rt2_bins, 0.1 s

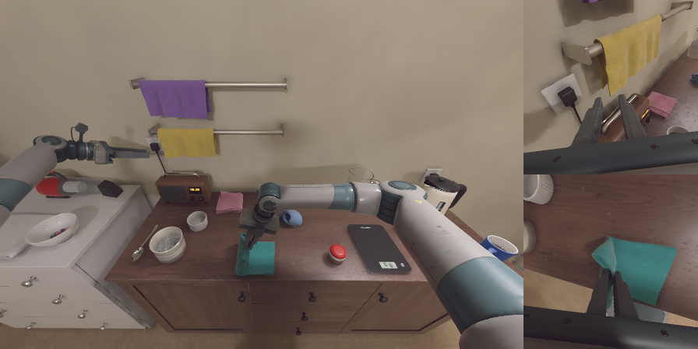R 533 53 199, 0 30 -96, 0 -96 -30, 10. L 817 512 438, 66 -62 -42, -68 -73 0, 30. Base. Head 0 35. Camera 145 3 802, 82 0 -58, 0 -100 0

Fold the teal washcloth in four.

0 128 121 127 134 127 128 239 128 128 128 128 128 128 195 128 128 128 128 128
